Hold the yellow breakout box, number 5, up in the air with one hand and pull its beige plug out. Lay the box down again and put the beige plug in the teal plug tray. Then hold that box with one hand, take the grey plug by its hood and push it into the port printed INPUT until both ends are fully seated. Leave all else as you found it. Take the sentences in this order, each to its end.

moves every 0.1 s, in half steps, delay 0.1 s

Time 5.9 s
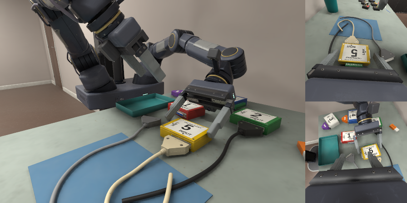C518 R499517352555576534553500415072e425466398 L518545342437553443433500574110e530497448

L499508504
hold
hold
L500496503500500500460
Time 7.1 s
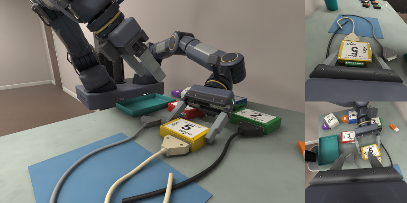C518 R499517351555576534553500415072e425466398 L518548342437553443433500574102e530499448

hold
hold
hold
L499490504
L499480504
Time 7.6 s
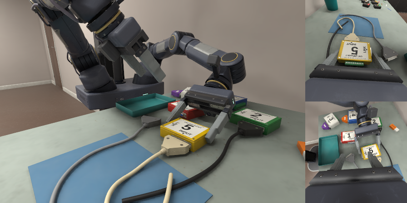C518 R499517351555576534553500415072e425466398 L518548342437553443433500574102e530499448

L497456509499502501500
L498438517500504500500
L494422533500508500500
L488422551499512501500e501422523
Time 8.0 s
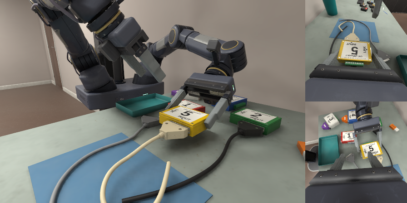C518 R499517351555576534553500415072e425466398 L518538344436553444434500575102e530492449

L480434572499516501500
L478456583500518500500
L479474576500516500500
L482486560500512503500
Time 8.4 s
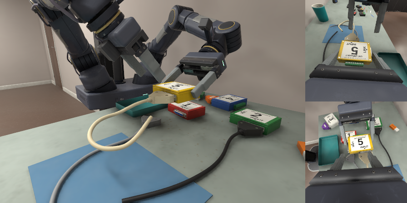C518 R499517352555576534553500415072e425466398 L513527359430553452443500582102e531473457

L490494534
hold
L500496506
hold
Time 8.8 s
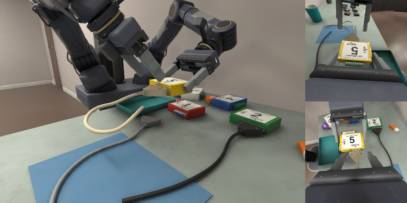C518 R499517351555576534553500415072e425466398 L512526365428553455447500584102e532467462

hold
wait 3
L500498500
hold
hold
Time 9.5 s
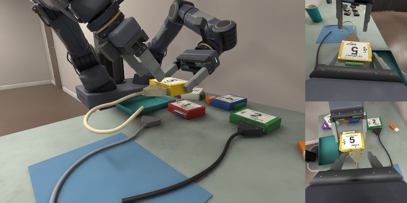C518 R499517352555576534553500415072e425466398 L512526364428553455446500584102e532467462

hold
R502504504
R503510506
R507522507499498501500
R512534511
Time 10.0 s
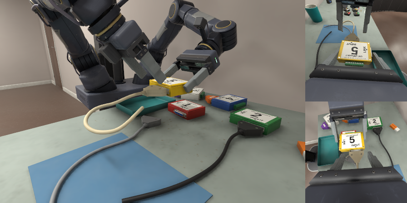C518 R500519352554577534553500415072e425466398 L512526364428553455446500584102e532467462

R516532512
R513524512
R509514508
R504506504
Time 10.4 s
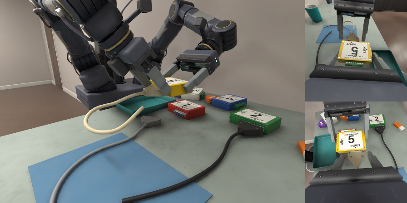C518 R503525354554577534554500416072e426467397 L512526364428553455446500584102e532467462

hold
hold
R500498506500500500460
R502498504500500500460
R500498503500500500460
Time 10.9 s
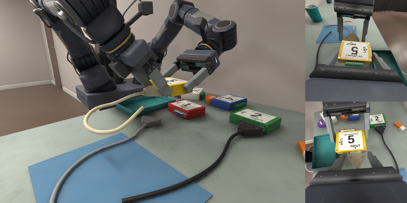C518 R503526354554577534554500416072e426468397 L512526364428553455446500584102e532467462

R500498503500500500460
R500498503500500500460
R500498503499500501490
R500498503499500501490
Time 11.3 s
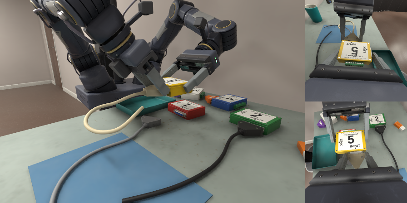C518 R503526354554577534554500416054e426468397 L512526364428553455447500585102e532467462

R499498504500500500490
hold
hold
R500498503
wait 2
R497498500 L504498504
R494498497499500501500 L506498505
R491500495 L510498507499498499500
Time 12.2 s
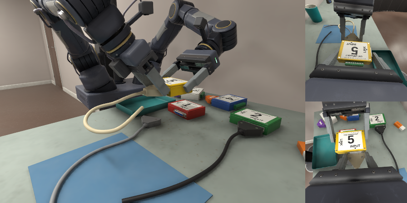C518 R503526354554577534554500416054e426468397 L512526364428553455447500585102e532467462

R488500495497502503500 L512498508500498497500
R486500492497498503500 L514498508
R485500489497494503500
R487500491499494504500
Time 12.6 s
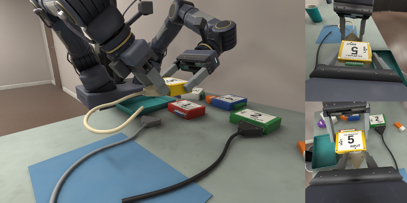C518 R503526354554577535555500416054e426468397 L511526365428553455447500585101e532467462

R486498492497494506500
R486498492496500504500
R484500494497506503500
R483500492497514503500
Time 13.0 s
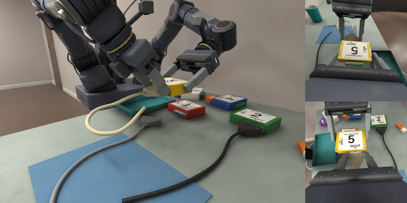C518 R503526353552577537558500418054e428469396 L512526365428552454447500585101e532467462

R484500491496520504500e478484507
R484498491496518504500
hold
R485500489497504503500
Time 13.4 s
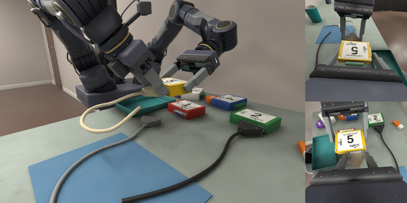C518 R502526354556577531550500413054e424466398 L511526365428552455448500585101e532467461

R485500489497498503500
R485500489497490503500
R484498491496484504500
R484500491496488504500
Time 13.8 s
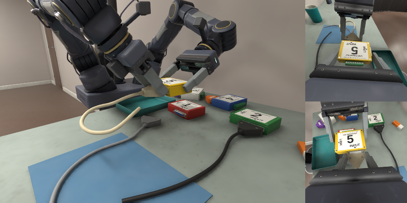C518 R502526353554577535554500416054e426469396 L511526365428552455447500585101e532467462

R486500492497494503500
R494496497499500501500
R499498501499504501500
R499498501500504500500
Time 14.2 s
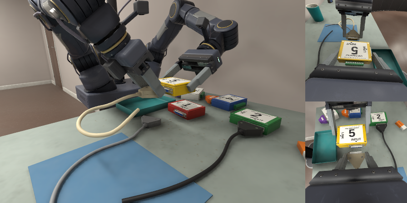C518 R500526352551578536557500418054e426470396 L514526365429553454446500584101e532466462

hold
hold
L500498503
hold
R493498499 L501502496
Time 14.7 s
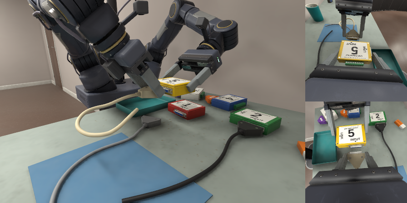C518 R500526351552578535556500417054e426470396 L513526365429553454446500584101e532466462

R483498492 L504508484500498500500
R463498482 L508520459501494501500
R448498479 L513532436500490500500
R456500500499504501500 L516546424499486501500
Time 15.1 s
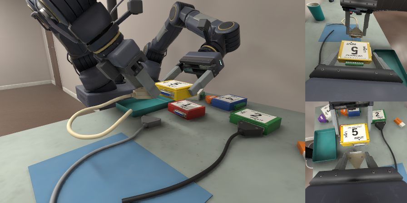C518 R495526348552578535556500417054e423471395 L515529358430554453444499583101e532476456

R477502533499506501500 L517552426499484501500
R503504568499508501500 L513558444499486501500
R520504593499508501500 L508560461499490501500
R528504605497508503500 L506546481
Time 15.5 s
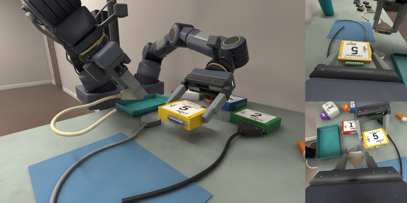C518 R491527354553578532552500415054e417463400 L517540345434554447437499577101e531493449

R528506605497510503500 L503532494500496500510
R526506601499510501500 L500514500
R526508598499508501500 L500506503
R526518598499508501500 L502502504
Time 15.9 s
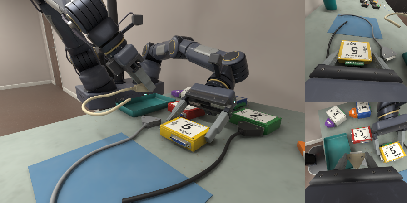C518 R497529376554580527546499411054e413450411 L518548342436554445434498576101e530503447

R525526591499508501500e499482521
R523536584499508501500
R520544573499508501500 L499498501499498499500
R515546555
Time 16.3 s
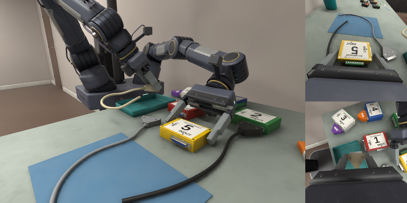C518 R502535396555581523540498409054e413445416 L518548342436553445434499575110e530503447

R507546537499502501500 L497496503497498500500
R503540517
R502534507
R499524501
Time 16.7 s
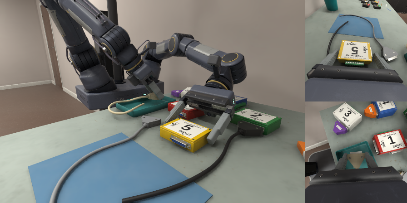C518 R504545404555581521538498408054e416447414 L518548342437553443433500574110e530500448

R499514501500500500514
hold
hold
L500498503
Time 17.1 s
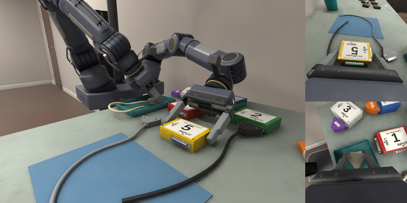C518 R504548404555581521538498408054e417449412 L518548342437553443433500574110e530500448

hold
hold
hold
hold
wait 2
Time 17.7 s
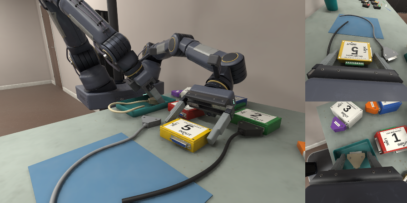C518 R504549404554581521538498408068e417449412 L518548342437553443433500574110e530501448

L499498504
hold
L499496504
hold
hold
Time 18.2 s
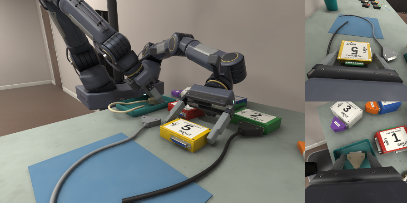C518 R504549404554581521538498408068e417449412 L518548342437553443433500574110e530500448

R500494503
R499484501 L499498504500500500460
R497468497 L499498504500500500460
R493456490500496500504 L500498503500500500460
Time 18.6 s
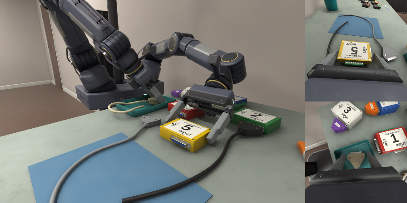C518 R504546404554581521538498408068e417448413 L518548342437553443433500574110e530500448

R479456472500488500500 L500498503500500500460
R464464450501480501500 L500498503500500500490
R454474432501474501500 L500498503500500500490
R447482421500470500500e484532464 L500498503500500500490
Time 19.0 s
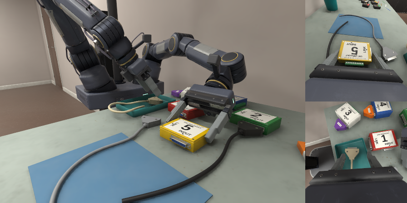C518 R499538396552581527548499412071e413446415 L518548342437553444433500575101e530500448

R445486419500468500500e490540458
R442488419500468503500e498542458
R445488419500468503500 L499492504
R447488421500470500500 L499482504
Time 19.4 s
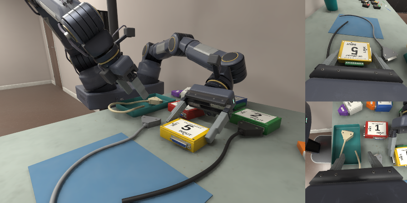C518 R486535377543582538567499426072e411454407 L518548342437553444433500574101e530500448

R465494435500472500500 L499462513
R488498451499476501500 L498446526500504500500
R515506473500480503500 L501444552500510500500
R531512485500484503500 L502456578500514500500e513410536
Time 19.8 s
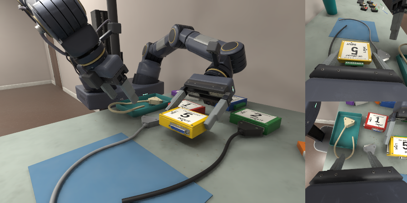C518 R481534364535582546580499440072e415464399 L518540345436553445435500576101e531492450

R539514490500486500500 L501466593499516501500
R539514490500488500500 L499478598500518500500
R541516491500488500500 L499486581500516500500
R541514491499486501500 L501492555501510501500
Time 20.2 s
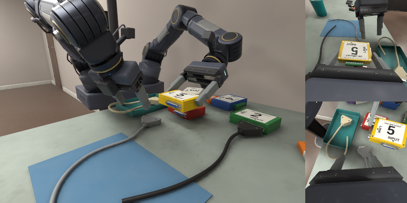C518 R490538361529581551587500450072e427475393 L518533366430553453445500583101e535470461

R532512492499488501500 L501496528501506501500
R525510493499492499500
R514504497499496499500
R507500501500498500500
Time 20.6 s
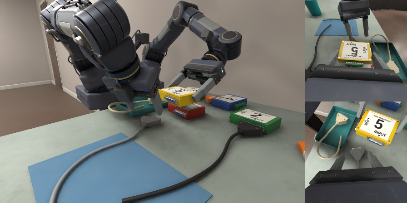C518 R495540359525582552590500456072e435481392 L518533369428553455447499585101e536469463

hold
L500498503
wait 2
R500502506
R502508510
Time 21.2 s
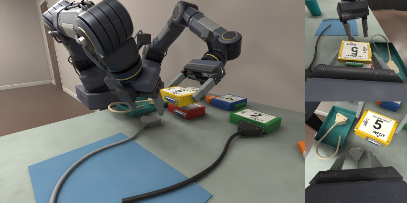C518 R496541359525582552590500457072e436482392 L518533369428553455447499585101e536469463

R505518515
R508526521499498499500
R508530518
R505528513
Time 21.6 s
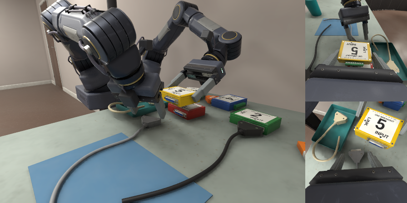C518 R497544361525582552590500457072e435481392 L518533369428553455447499585101e536469463

R502520507
R500510506
hold
R500500503
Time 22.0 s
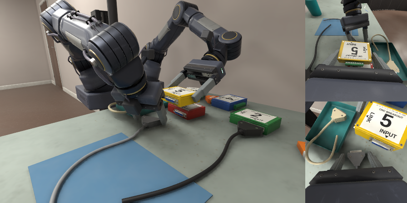C518 R498549363525582552591500458072e435482391 L518533369428553455447499585101e536469463

hold
R500498503500500500460
R500498503500500500460
R500498503500500500460
hold
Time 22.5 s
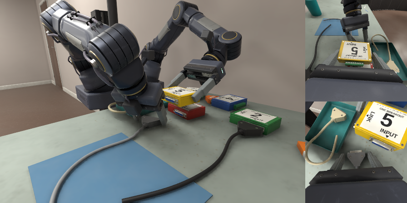C518 R498549363525582552591500457071e435482391 L518533369428553455447499585101e536469463

R500498503499500501460
R499498501499500501490
R499498501500500500490
R500498503500500500490
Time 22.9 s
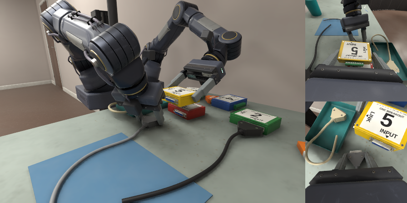C518 R498549363524582552591500458054e435482392 L518533369428553455447499585101e536469463

hold
hold
hold
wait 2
R499492501
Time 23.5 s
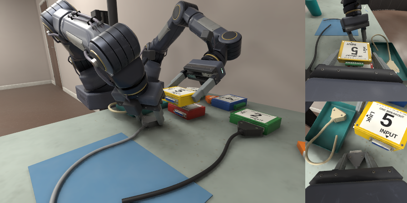C518 R498549363524582552591500458054e435482391 L518533369428553455447499585101e536469463

R499484501500502500500
R499472499501508499500
R498464496501514499500
R498464490503524497500
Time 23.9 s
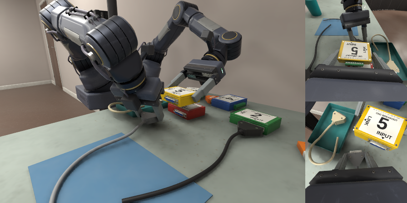C518 R498545362527582551589500454054e434480392 L518533369428553455447499585101e536469463

R498464485503532497500
R498468482503536497500
R501470482504536496500
R506472479504538496500
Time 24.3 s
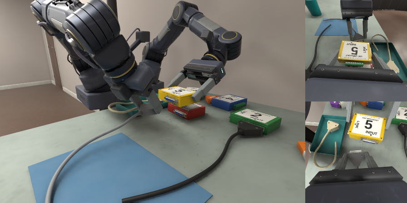C518 R497538358542579544573500432054e427474394 L518533369428553455447499585101e536469463

R513476480503536497500
R521482486504530498500
R525486493503522497500
R526492502501514499500
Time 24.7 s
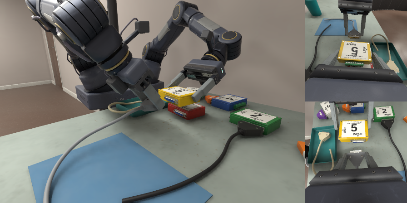C518 R501534354551577537558501418054e425471395 L518533369428553455447499585101e536469463

R522496509
R515496511
R507498507
hold
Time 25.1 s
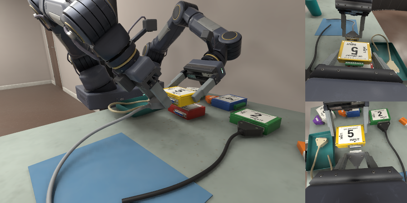C518 R505534355553577535554501416054e426470395 L518533369428553455447499585101e536469463

R500498503
hold
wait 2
R505498507495502506500
R507498510490502510500
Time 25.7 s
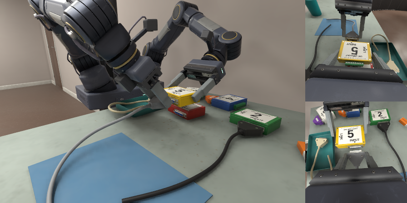C518 R505534355552578534554500416054e427469396 L518533369428553455447499585101e536469463

R510498510492500509500e509494505
R509498508 L499498501
R507498507500500500500 L496498502
R509496508501500499500 L493496502499502501500
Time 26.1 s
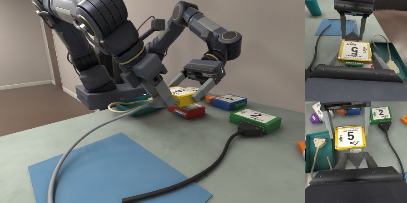C518 R507534357549581531554500416054e428468397 L518533369428553455447499585101e536469462

R512496511 L489496500
R513496512501498496500 L486498498
R516494515501494496500 L483496498
R518494516503492497500 L483496498497504503500
